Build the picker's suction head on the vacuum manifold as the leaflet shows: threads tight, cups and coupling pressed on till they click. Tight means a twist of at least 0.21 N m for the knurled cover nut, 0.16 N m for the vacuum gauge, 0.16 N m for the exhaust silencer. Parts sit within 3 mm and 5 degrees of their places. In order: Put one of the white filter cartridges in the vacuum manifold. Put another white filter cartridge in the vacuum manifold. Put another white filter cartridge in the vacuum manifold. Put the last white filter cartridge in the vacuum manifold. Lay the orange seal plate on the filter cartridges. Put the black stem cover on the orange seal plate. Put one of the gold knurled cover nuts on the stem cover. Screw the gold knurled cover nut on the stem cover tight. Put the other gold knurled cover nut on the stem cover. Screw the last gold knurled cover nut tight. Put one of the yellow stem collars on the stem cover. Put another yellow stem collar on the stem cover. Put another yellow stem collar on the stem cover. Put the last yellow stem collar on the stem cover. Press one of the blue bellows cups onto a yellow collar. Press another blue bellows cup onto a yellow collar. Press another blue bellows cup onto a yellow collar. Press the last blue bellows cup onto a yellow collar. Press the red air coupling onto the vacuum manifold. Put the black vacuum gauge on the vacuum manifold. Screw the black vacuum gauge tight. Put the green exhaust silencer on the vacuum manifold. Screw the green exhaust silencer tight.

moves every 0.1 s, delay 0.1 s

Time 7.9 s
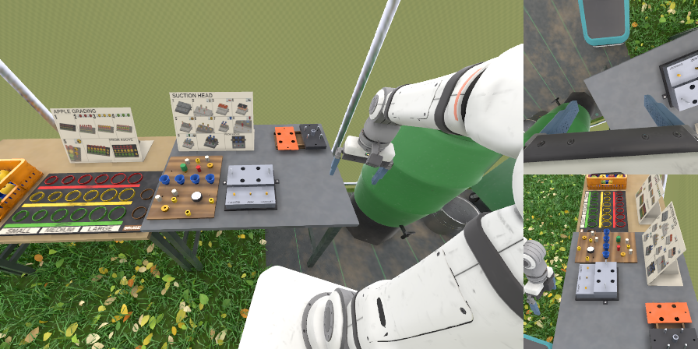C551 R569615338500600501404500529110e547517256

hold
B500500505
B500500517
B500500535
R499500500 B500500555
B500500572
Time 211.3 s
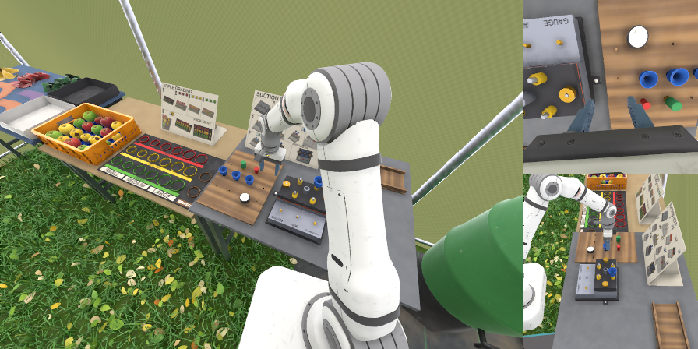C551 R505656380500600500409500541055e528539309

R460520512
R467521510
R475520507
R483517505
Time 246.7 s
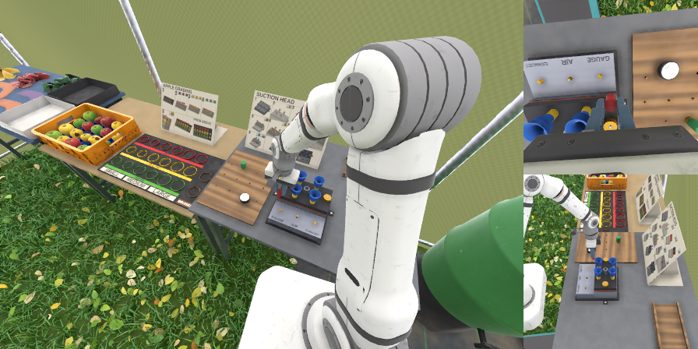C551 R519655351500600501409499541020e533528292

R534508468
R530513474
R522517483
R514518490
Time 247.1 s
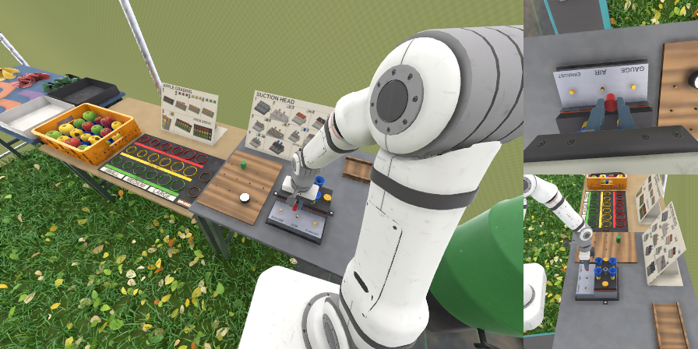C551 R532659338500600501409499541020e539524286

R507515495
R503509498
R501504499
hold
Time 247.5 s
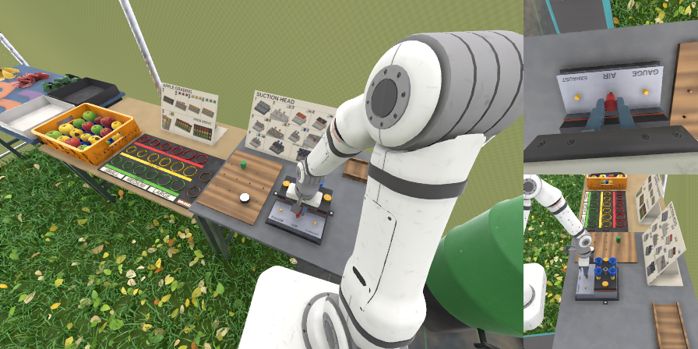C551 R535665336500600501409500541020e540526290

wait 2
R499501500
R499502501
R500503501
R500504501
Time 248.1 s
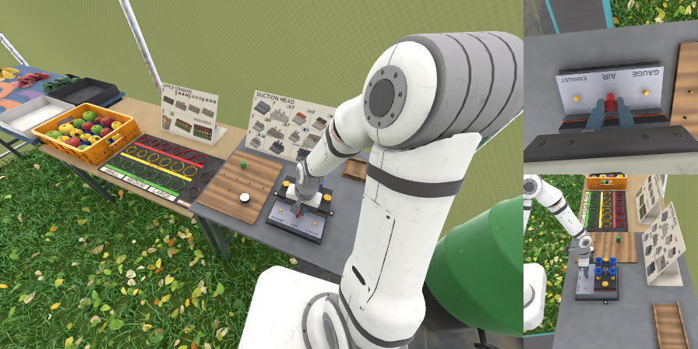C551 R535665337500600501409500541020e540526291

R500504500
R500505500
R500505499
R500505500
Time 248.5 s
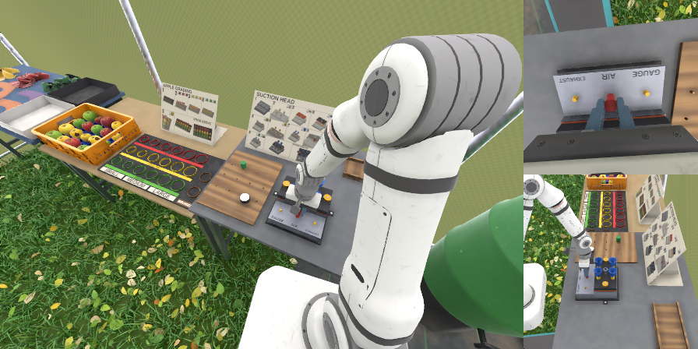C551 R535667337500600501409500541020e540527292

R500505500
R500506500
R500506500
R500507500
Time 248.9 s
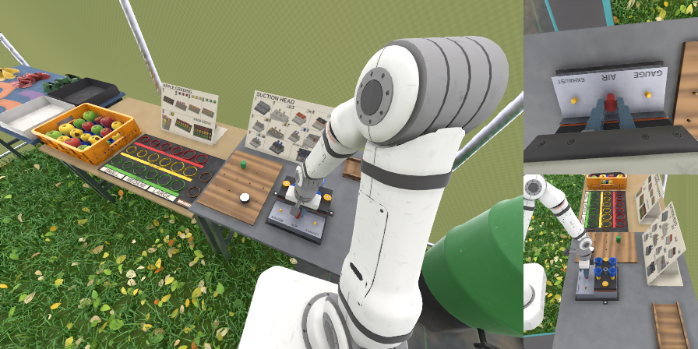C551 R535669337500600501409500541020e540528294

R500509500
R500510500
R500508500
R500500500
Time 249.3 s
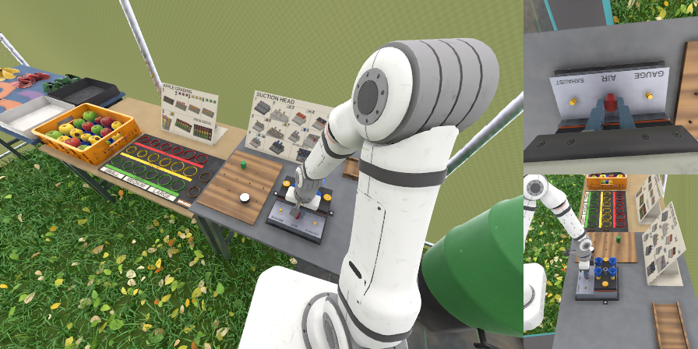C551 R535670337500600501409500541020e540529295

hold
hold
hold
hold
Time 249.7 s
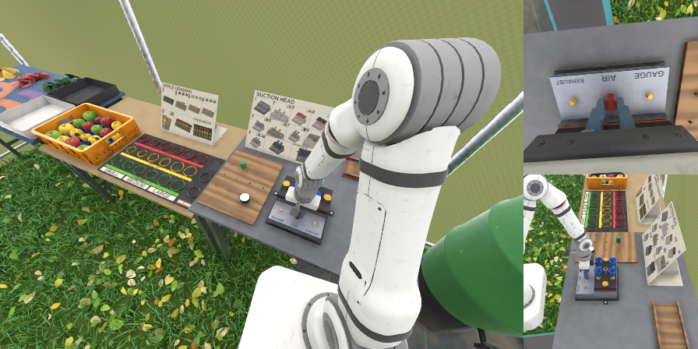C551 R535670337500600501409500541020e540528295

hold
hold
R500499500
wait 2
R500499500500500500515
R500499500500500500510
hold
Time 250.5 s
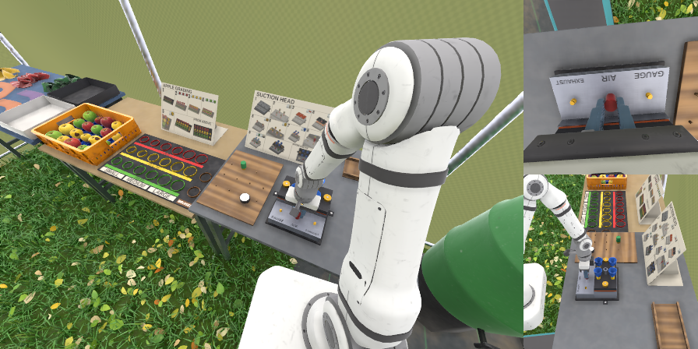C551 R535670337500600501409500541024e540528295

hold
hold
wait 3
R500496500
R499491500
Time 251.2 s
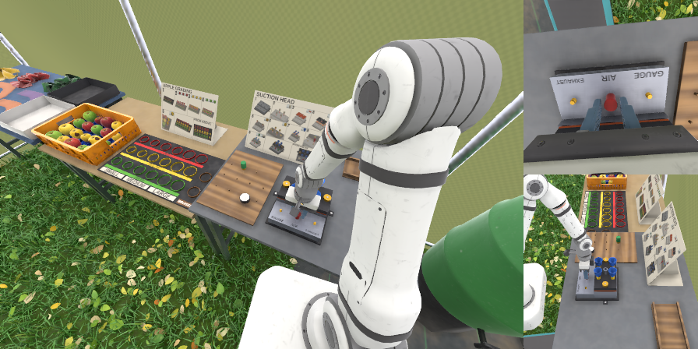C551 R535670337500600501409500541030e540528295

R494485503
R487483507500499500529
R474486513500496500500
R463491517500492500500
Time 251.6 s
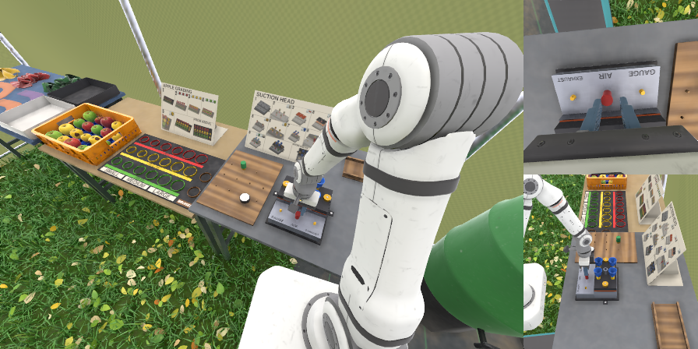C551 R533665338500600501408500540031e539526291

R456496521500489500500
R453498523500488500500
R452501523500487501500
R451502523500487501500
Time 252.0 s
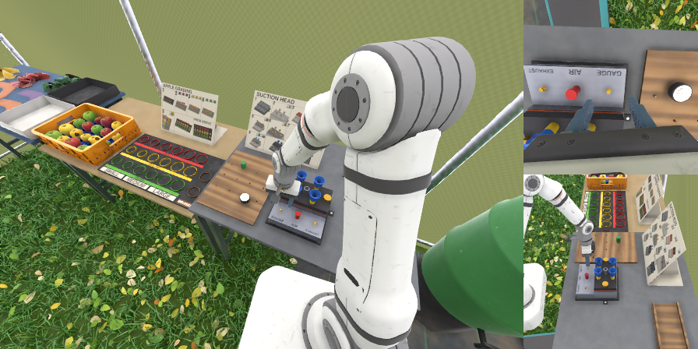C551 R516662346501600501404500527059e531528293

R452504523500487501500
R454506522500487500500
R459508519500489500500
R464509517500491501500
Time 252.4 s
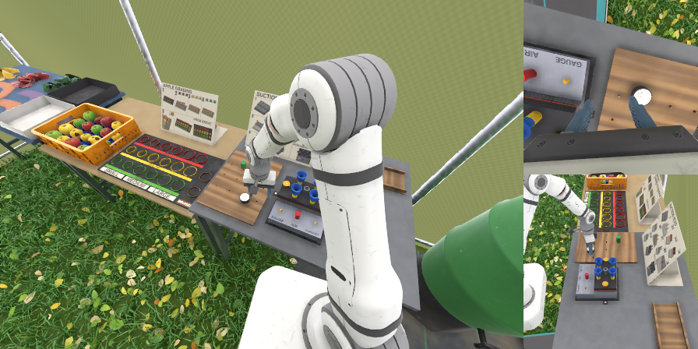C551 R496663356500600500400500509059e521535300

R472509513500494501500
R479510510500496501500
R488509506
R495507503
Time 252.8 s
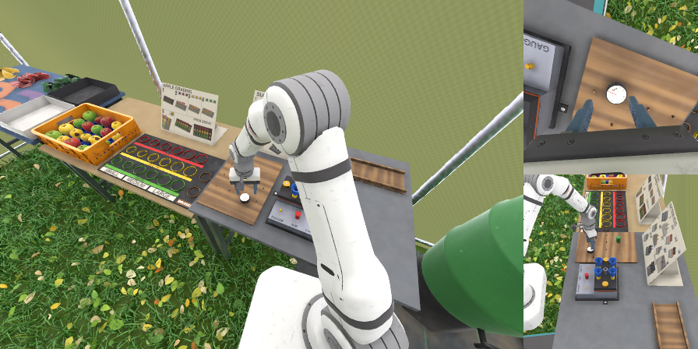C551 R483667361500600500400500499059e514541306

R498503501
hold
hold
hold
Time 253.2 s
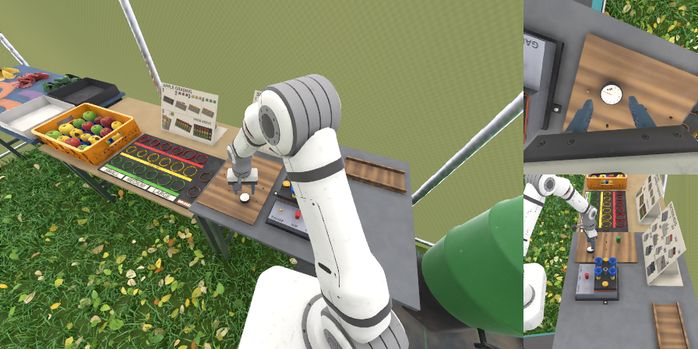C551 R482669362499600500400499498059e513543307

R500505499
R499510498
R499517498
R499520499
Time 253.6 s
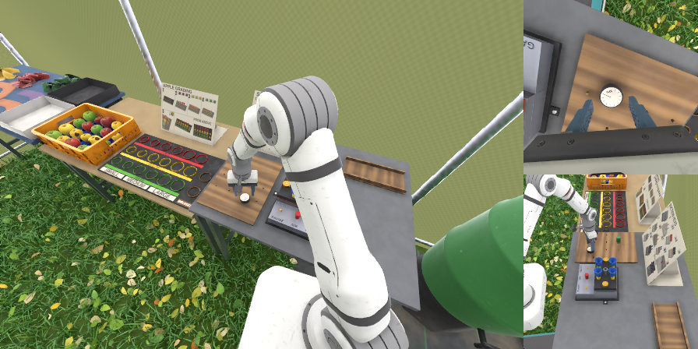C551 R482672362499600500400499498059e512543308

R500517499
R500511500
R500504500
hold
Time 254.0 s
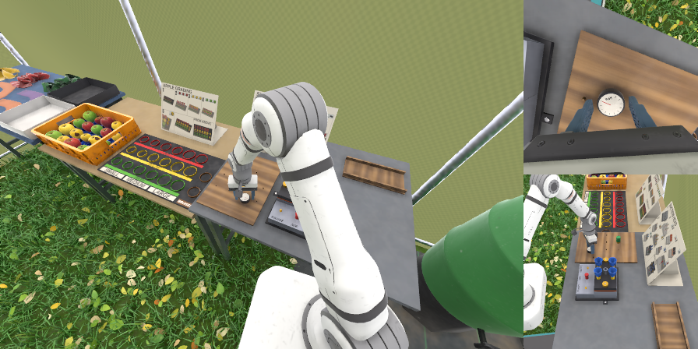C551 R481678362499600500400499498059e510547311

hold
R500500500500500499460
R500500500500500499460
R500500500500500500460
R500500500500500500460
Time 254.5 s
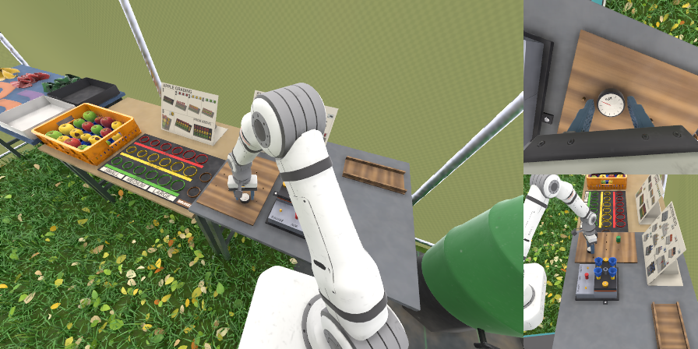C551 R481678362500600500400500499050e510547311

R500500500500500500490
R500500500500500500490
R500500499501500500490
hold
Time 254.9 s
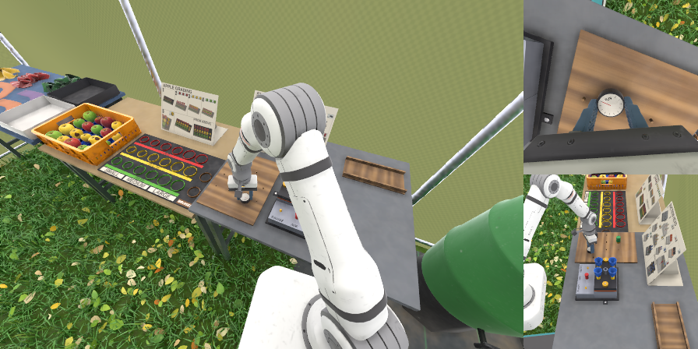C551 R481678362500600500400500498044e510547311

R500500500500500500500
hold
hold
hold
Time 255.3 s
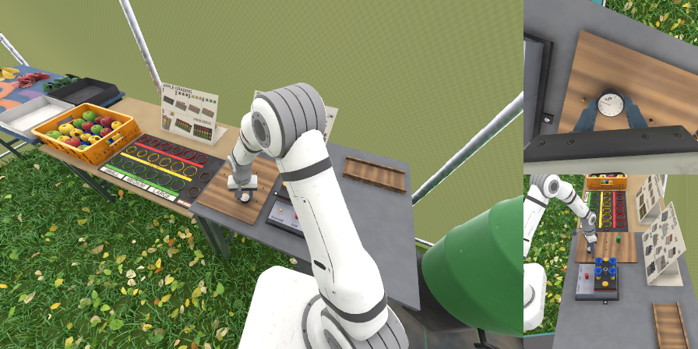C551 R481678362500600501400500499044e510547311

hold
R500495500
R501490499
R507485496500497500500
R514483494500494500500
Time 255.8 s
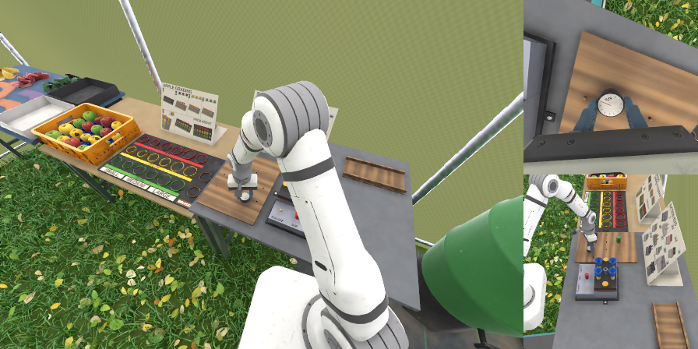C551 R482676361500600501400500498044e510546310

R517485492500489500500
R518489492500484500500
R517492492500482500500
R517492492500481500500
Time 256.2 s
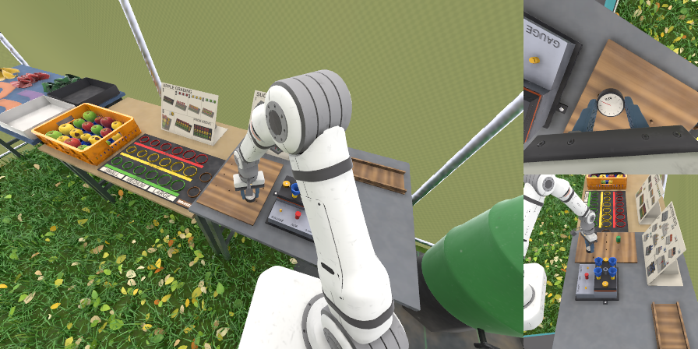C551 R489670358500600501402500480045e515541306

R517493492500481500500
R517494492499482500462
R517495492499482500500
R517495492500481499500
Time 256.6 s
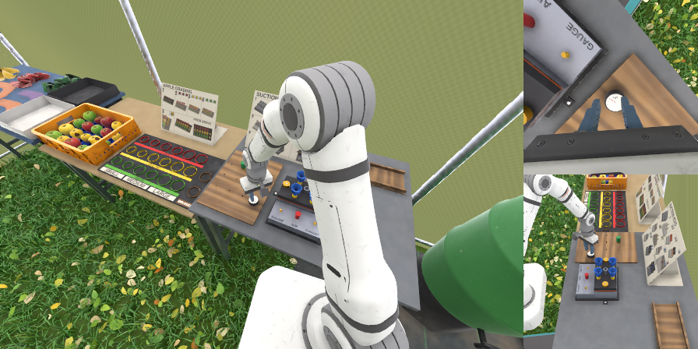C551 R496668355499600500411500455034e520537303

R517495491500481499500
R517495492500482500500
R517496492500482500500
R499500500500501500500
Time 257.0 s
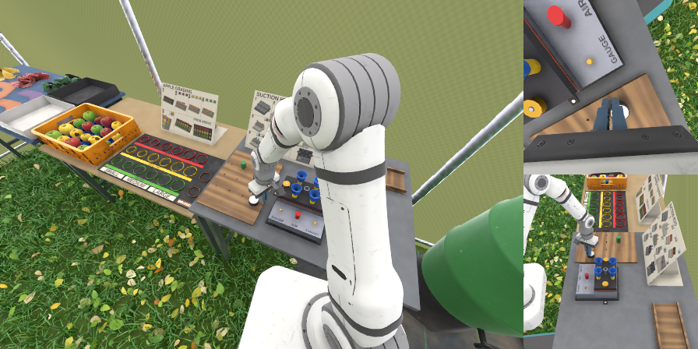C551 R503666352500600501426500433000e524534300

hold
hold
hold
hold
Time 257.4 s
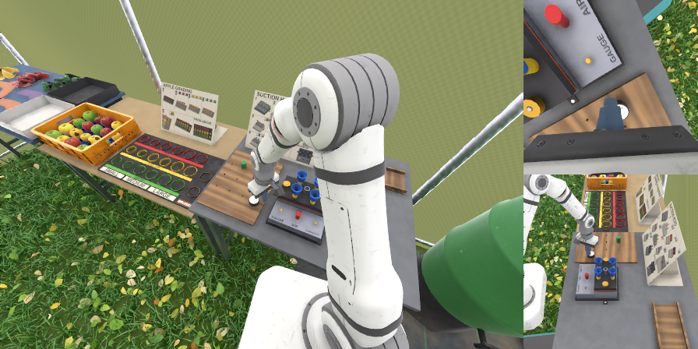C551 R502666352500600500423500436000e523534300

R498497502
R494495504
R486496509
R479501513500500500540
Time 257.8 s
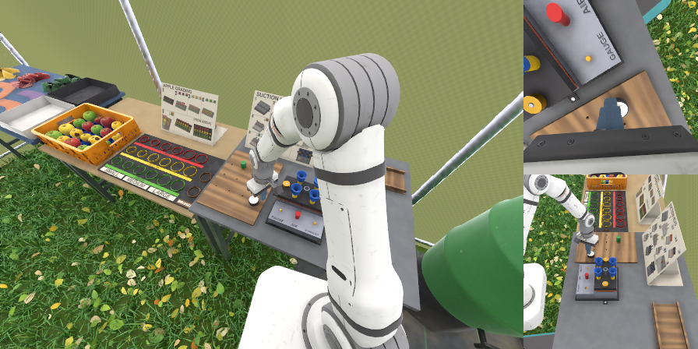C551 R500665353500600501423500436000e523534300

R479507513500500500540
R483510510500500500540
R490509506500500500540
R494507504500500500540
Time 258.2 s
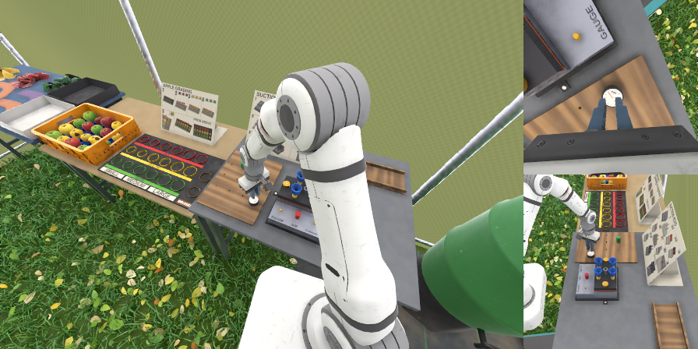C551 R492668358500600500423500436019e519538303

R498504501501500500535
hold
hold
hold
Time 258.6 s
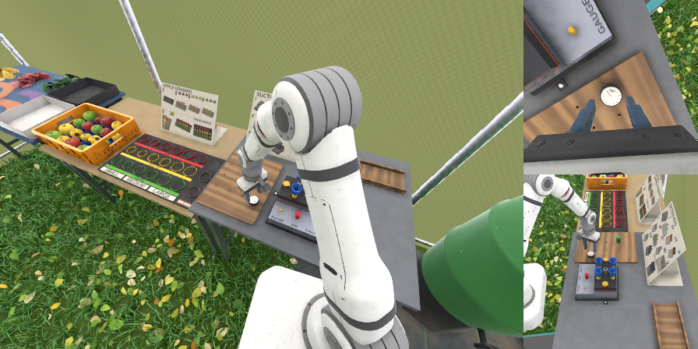C551 R491669358500600501423501436055e517539305

R500505501
R500511500499500500500
R500517500
R500520500
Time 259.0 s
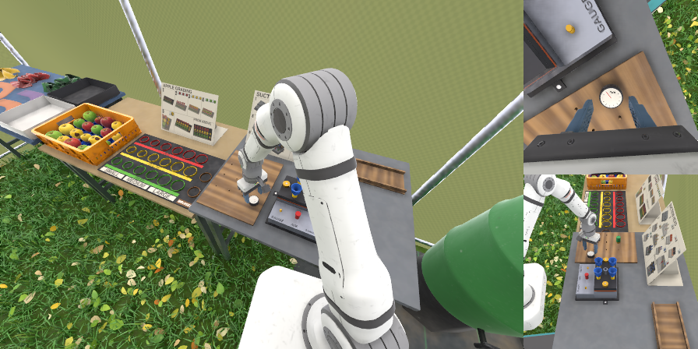C551 R491672358500600500423500436059e517540306

R500517500
R500511500
R500505500
hold
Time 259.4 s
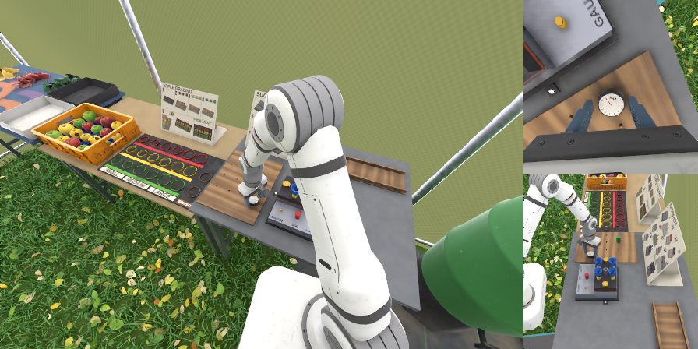C551 R491678358500600500423500436059e515544310

hold
R500499500500500500460
R500499500500500500460
R500500500500500500460
R500500500500500500460
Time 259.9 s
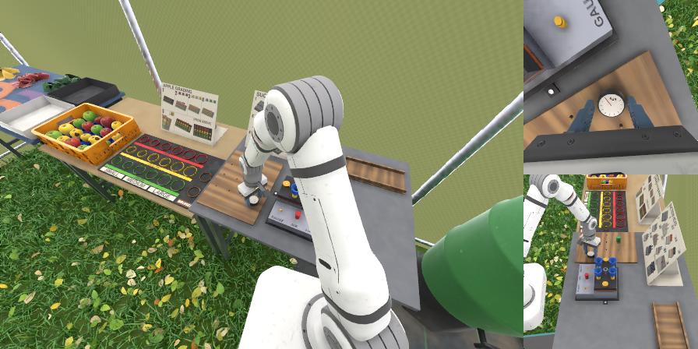C551 R491678359500600500423500436050e515544310

R500500500500500500490
R500500500500500500490
R500500500500500500490
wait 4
R500495500
R501490499500499500500
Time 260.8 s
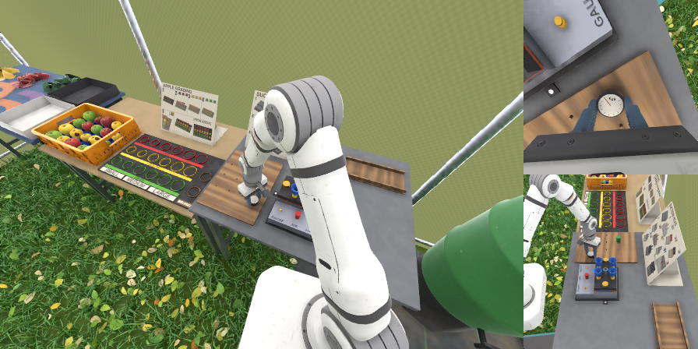C551 R491678359500600500423500436043e515544310

R507482496500497500500
R514477492500493500500
R522478489500488500500
R527483487500484500500
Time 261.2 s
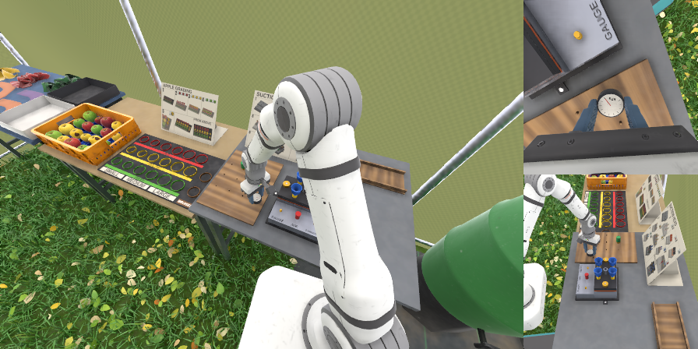C551 R495671356500600501428500431043e518540306

R529487485500482500500
R530489484500481500500
R530491484499481500500
R530494485499482500500
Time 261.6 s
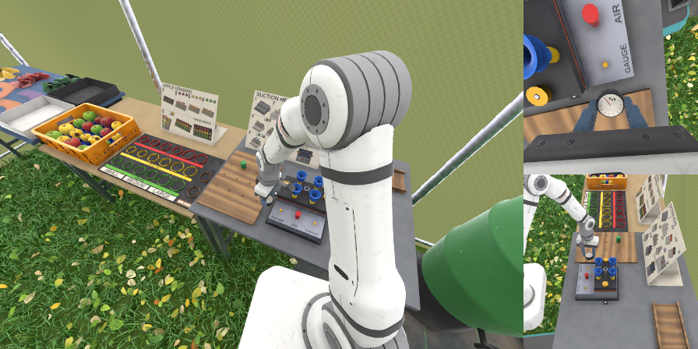C551 R507666350500600501449501414043e526533299

R527496487500485500500
R523499488500489500500
R516502491
R509504495500498499500
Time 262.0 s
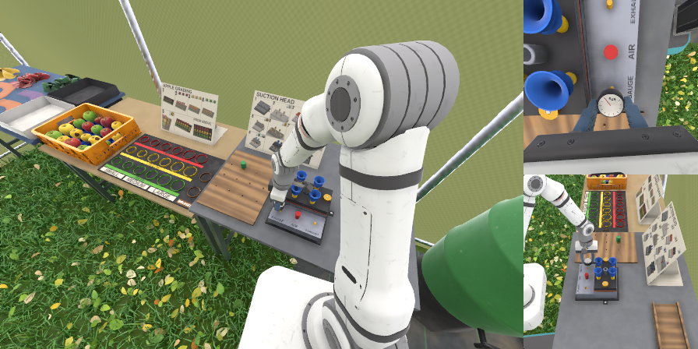C551 R518665345499600500466500406043e532529295

hold
hold
hold
R500500500
R500502499
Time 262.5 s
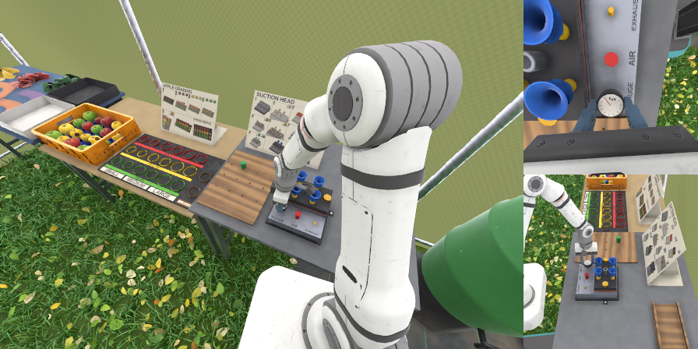C551 R519665344500600500467500406043e532529295

R499503499
R499504499
R500505500
R500506500
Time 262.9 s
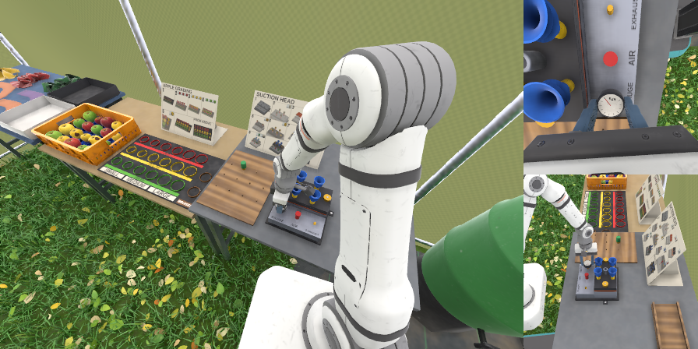C551 R519667344500600500467500406043e532530296

R500505500
R500505500
R500504500
hold
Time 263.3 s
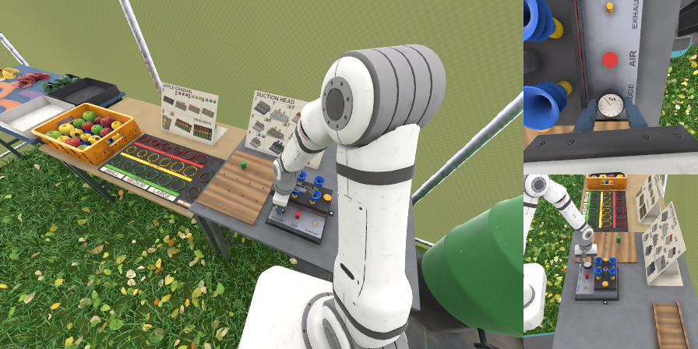C551 R519669344500600500467500406044e532531298

hold
R500503500500522500500
R500503500500544500500
R500503500500554500500
R500503500500555500500
